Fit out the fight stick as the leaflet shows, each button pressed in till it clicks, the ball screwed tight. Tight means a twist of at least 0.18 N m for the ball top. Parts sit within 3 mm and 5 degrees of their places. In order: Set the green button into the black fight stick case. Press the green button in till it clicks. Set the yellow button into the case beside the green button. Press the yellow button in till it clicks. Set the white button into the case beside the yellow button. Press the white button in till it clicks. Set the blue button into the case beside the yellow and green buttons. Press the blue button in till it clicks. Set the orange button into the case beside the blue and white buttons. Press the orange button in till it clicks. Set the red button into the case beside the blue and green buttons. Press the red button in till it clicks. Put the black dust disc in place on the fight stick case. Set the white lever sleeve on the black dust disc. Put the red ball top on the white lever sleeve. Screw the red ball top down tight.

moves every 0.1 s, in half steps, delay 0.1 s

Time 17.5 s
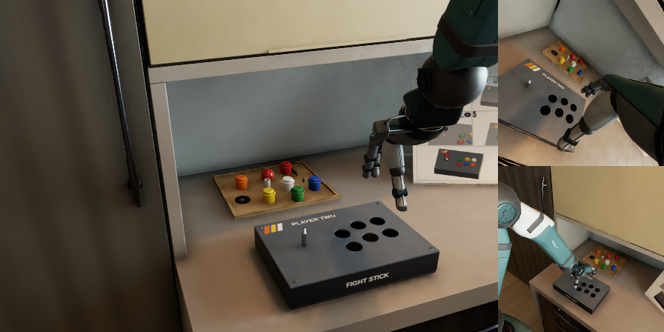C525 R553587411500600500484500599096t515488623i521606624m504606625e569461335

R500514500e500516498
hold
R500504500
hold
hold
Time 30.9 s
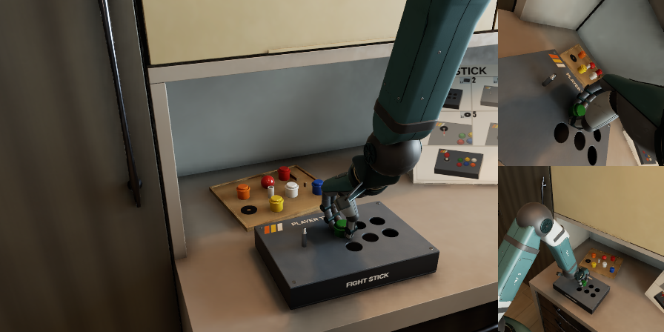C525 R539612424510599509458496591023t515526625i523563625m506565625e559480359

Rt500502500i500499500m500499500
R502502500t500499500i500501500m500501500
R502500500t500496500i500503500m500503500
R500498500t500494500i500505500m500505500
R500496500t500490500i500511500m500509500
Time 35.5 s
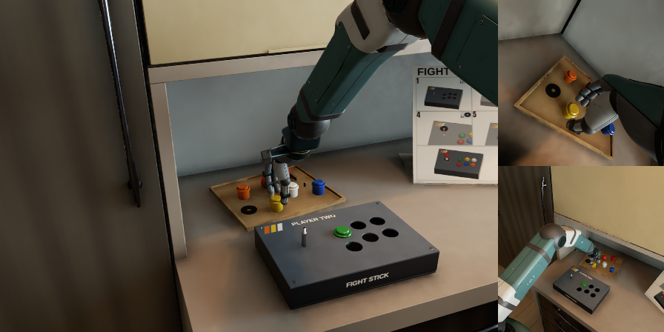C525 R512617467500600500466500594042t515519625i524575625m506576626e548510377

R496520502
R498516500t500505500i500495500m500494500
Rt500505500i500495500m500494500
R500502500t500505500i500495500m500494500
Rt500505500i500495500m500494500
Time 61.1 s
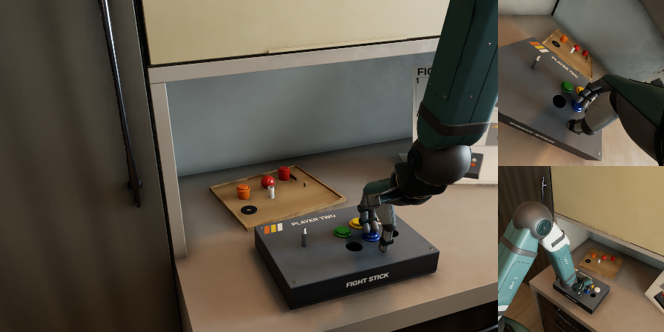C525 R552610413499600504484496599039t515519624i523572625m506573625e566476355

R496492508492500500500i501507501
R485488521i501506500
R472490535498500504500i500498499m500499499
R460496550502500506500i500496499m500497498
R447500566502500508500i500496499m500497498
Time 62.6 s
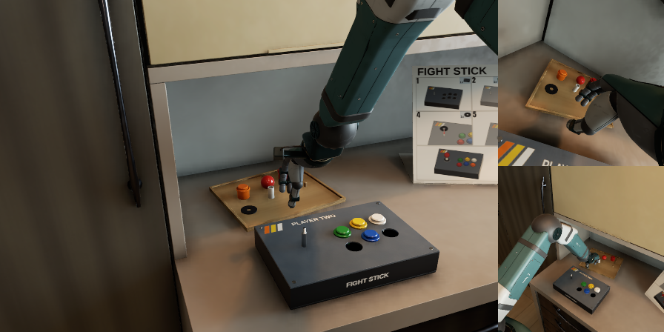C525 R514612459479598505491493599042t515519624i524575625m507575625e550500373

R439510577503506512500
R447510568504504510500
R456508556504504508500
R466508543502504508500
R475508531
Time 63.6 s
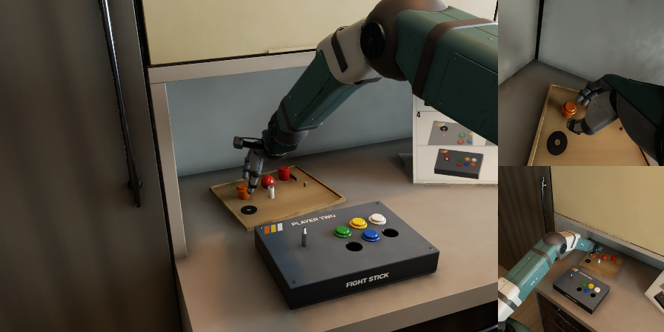C525 R497615480469595508497490599042t515519624i524575625m507575625e544520379

R477516517500498500500
R479524517
R488524509t500504500i500495500m500495500
R494520504
R496514502t500504500i500495500m500495500
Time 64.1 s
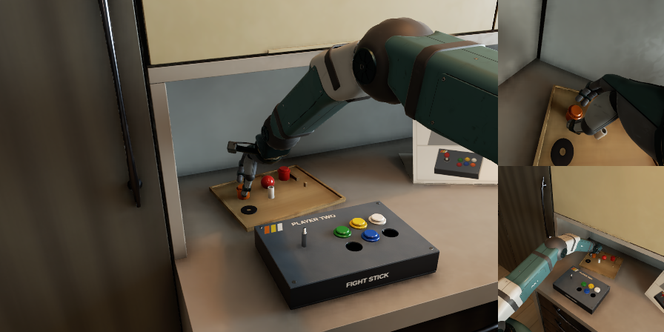C525 R493620483469595508496491599038t515520624i524573625m507573625e542529381

R500510500t500504500i500495500m500495500
Rt500504500i500495500m500495500
Rt500504500i500495500m500495500
Rt500504500i500495500m500495500
Rt500499500i499500500m500498500
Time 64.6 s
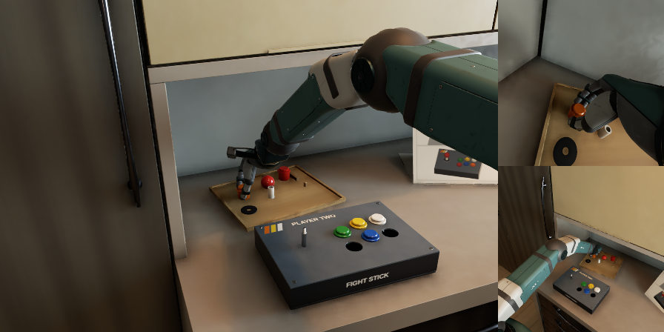C525 R492621483469595508496490599027t515525624i524566626m507566625e542530381

Rt501504499i499498499m500499499
Rt501508499i499497499m500498499
R500496500t501508498
R500484500i500496499m500497499
R504470496
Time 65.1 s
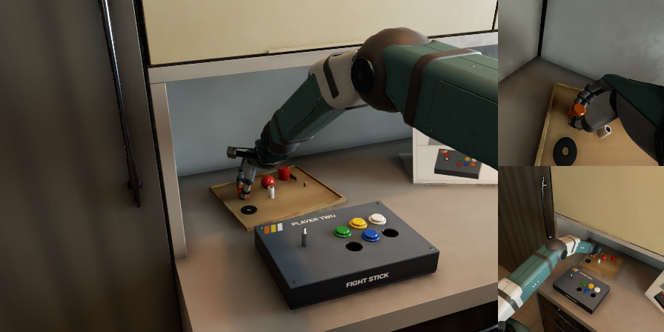C525 R492621483469595508496490599025t515526624i524566626m507566625e542529381

R521462479502500500500t500506499
R542460462504502500500
R562466445506502500500
R573476433508504498500
R579484427508504498500
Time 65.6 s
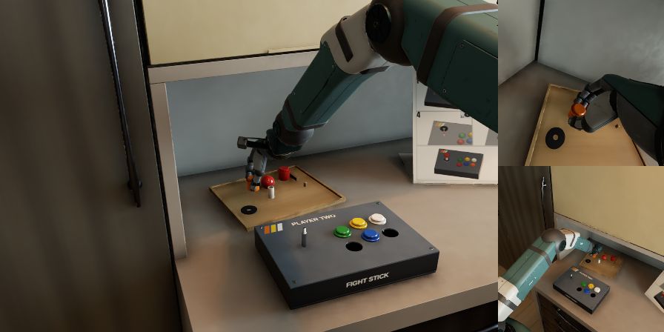C525 R502612474469594512497486599025t515526624i524566625m507565625e547508376

R581486425506506498500
R583488426506506498500
R583488426506506498500
R583488426508508498500
R581488425508508498500
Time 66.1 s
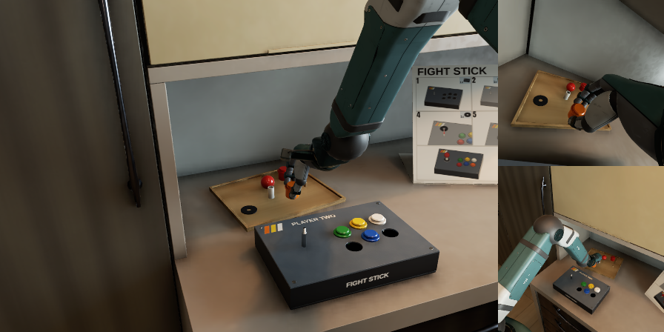C525 R524608455471593521503479598025t515526624i524566625m507565625e556491369

R581490427506508496500
R583490428506510496500
R583494426508510498500
R581498427508512498500
R575502435506512496500
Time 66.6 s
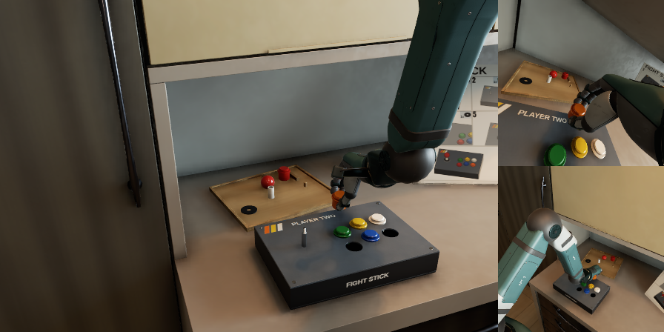C525 R545605436475592531510471595025t515526624i524566625m507565625e565483363

R564502445504510496500
R550502456504508496500
R540504466502508498500
R529508475502506498500
R523510483502504498500
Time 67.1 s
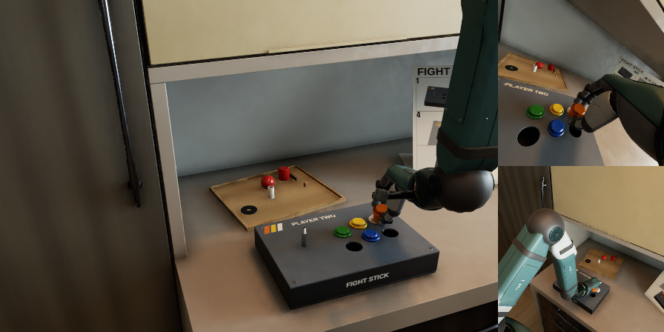C525 R559606424479591536517467593025t515526624i524566625m507565625e570482363

R512508491
R504504496
hold
hold
R500502500500500498500
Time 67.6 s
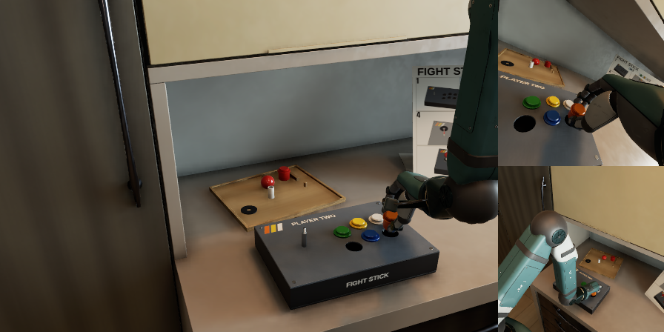C525 R562607422480591537518466592025t515526624i524566625m507565625e571483364

R500508500502498498500
R500514500502498498500
R500518500
R498516494
R498508492498500500500
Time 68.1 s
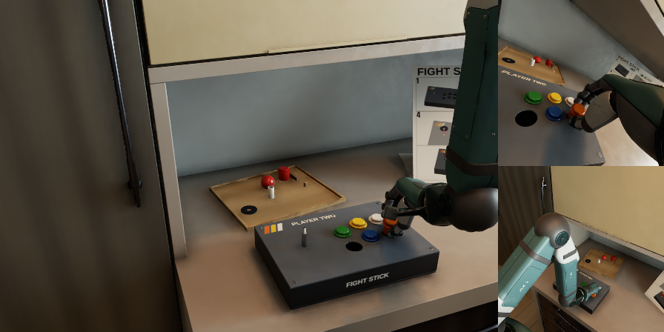C525 R562610422481591538517465592025t515526624i524566625m507565625e571486367

R498504496490502502500
R500504502482504503500
R502504506476504505500m499495498
R502506508472506505500
R502506508472508507500
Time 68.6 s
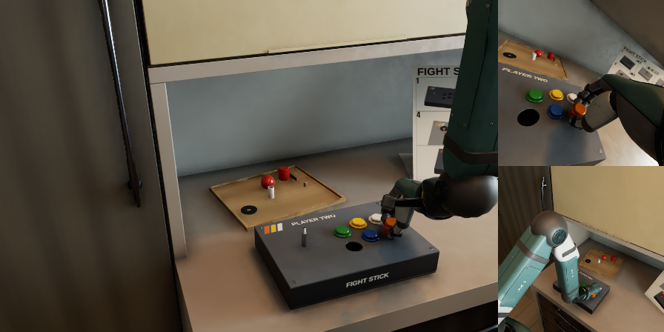C525 R562611422479595524520481596024t515527624i524566625m506566625e571482363

R502506508476508505500
R502504506486504503500
hold
hold
Rt501504499i500498499m500497499
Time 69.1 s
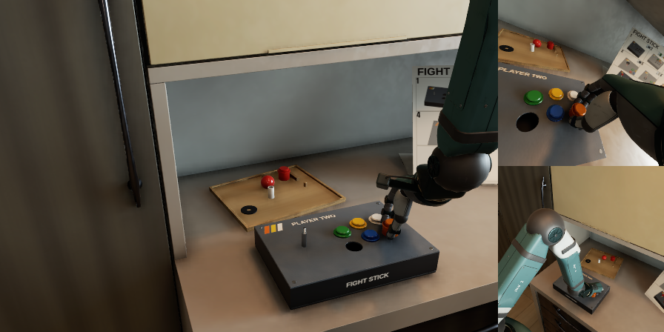C525 R562612423477596513524493597024t515527624i524565625m506566625e571480361

Rt500501500i500499500m500499500
R500500500t500499500i500501500m500501500
R500498500t500497500i500503500m500503500
R500494500t500495500i500505500m500505500
R500492500500498498500t500492500i500508500m500508500
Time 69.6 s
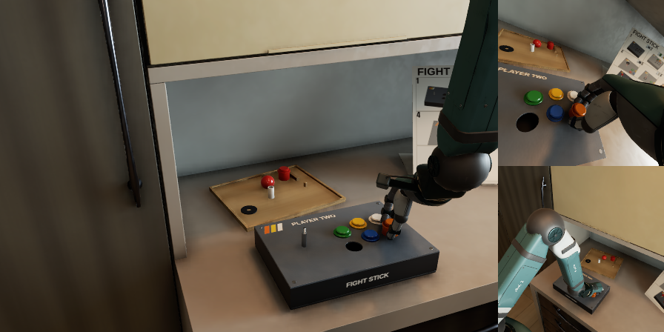C525 R562612423477596513524492597030t514524624i524568625m506569625e572480361

R500488502496490492500t501494500m500506500
R498486500493482484500t501498500
R498488492493476480500
R499494480493474480500
R499498476491474480500
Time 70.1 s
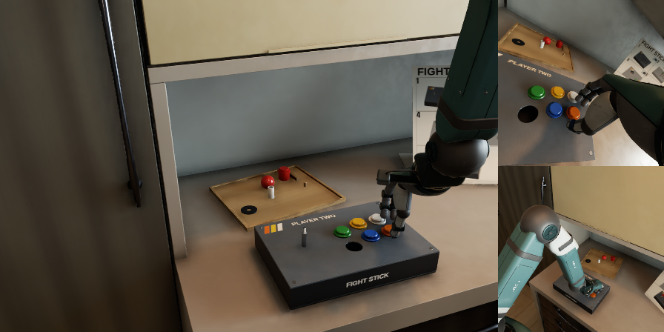C525 R562609421489599506507495600041t515519624i524575625m506575625e571476357

R499500474491476482500
R499504480495482486500
R499510488496488492500
R498516494
R498520498498498498500
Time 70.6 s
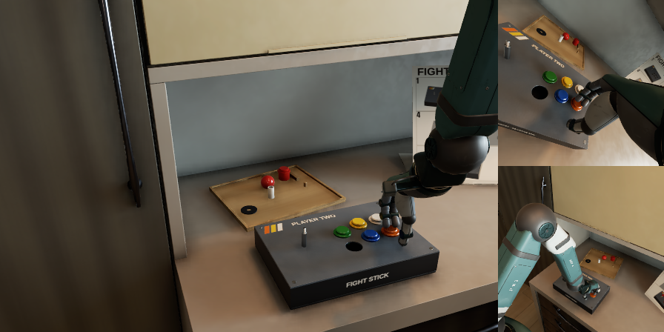C525 R562610416500600501493499600040t515519624i524574625m506574625e571476356

R498530496i499500500
R498536496m501501501
R500536494i500501501
Ri500502502m501503502
Ri501503503
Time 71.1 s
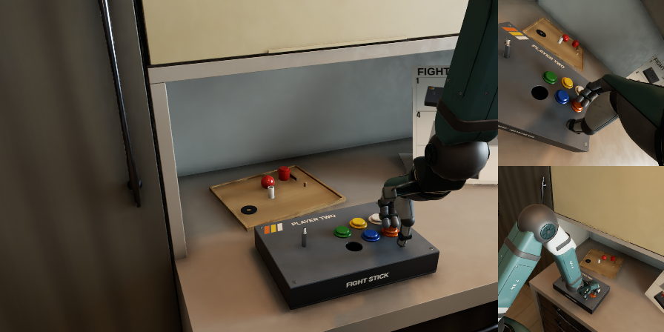C525 R562611417500600504492496600038t515519624i523572624m506572624e570477357

Rm501504503
R500532492i501504503m501505503
R500516494i501505502
R500500496t500499501i501506502m501506503
R496492508492500500500t500499500m501505502
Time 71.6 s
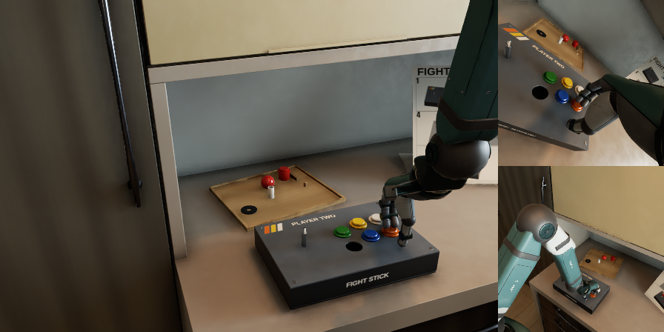C525 R562610416500600502492498600041t515519624i524575626m506575626e571476356

R489488524498502502500
R480490545502504506500i500499499m500501500
R473496563504506508500i500497498m499497498
R464500583505508512500
R458502594505510514500
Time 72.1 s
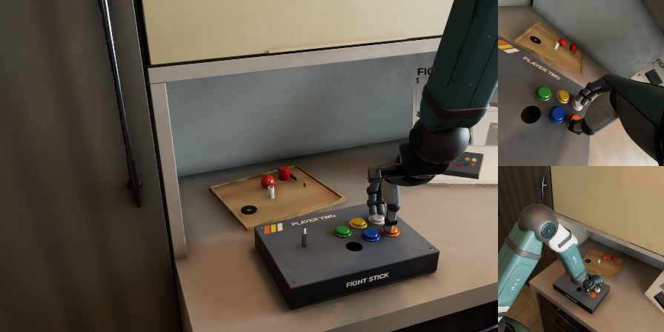C525 R556608429494600504497496600042t515519624i524575625m506576626e568479359

R456502600507510514500
R456504600507510514500
R456508600507510516500
R456510600509510516500
R456512600509512516500
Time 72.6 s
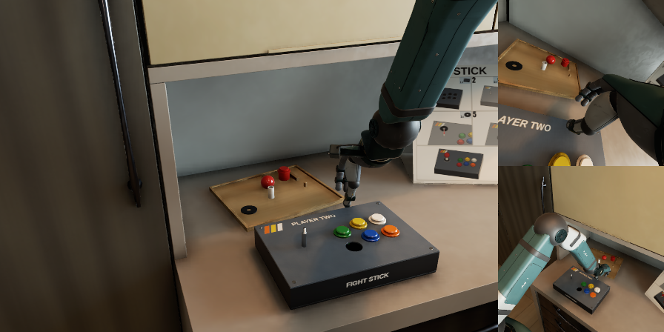C525 R544610456481598510507491599042t515519624i524575625m506576625e564491370

R458512600507512516500
R458512600507510516500
R458512600509510516500
R456510600509512518500
R458510598507512518500
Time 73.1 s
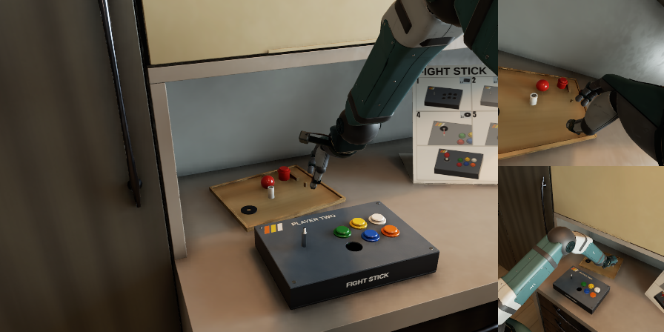C525 R531613483468593518518487598042t515519624i524575625m506576625e559510380

R464510587507510514500
R471510571505508512500
R478508553506506510500
R484508539504504508500
R493506522
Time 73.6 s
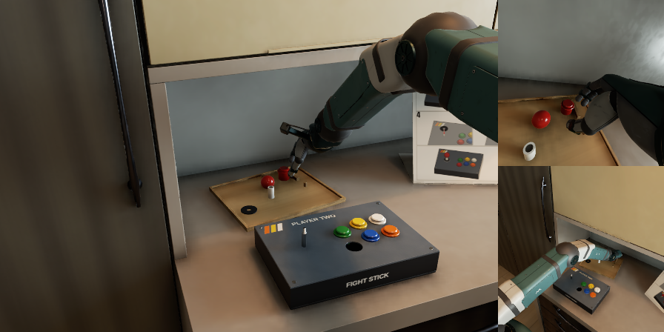C525 R523615500460589523526487596042t515519624i524575625m506576625e557529385

hold
R502500502502500500500
hold
R498502502
R487508513
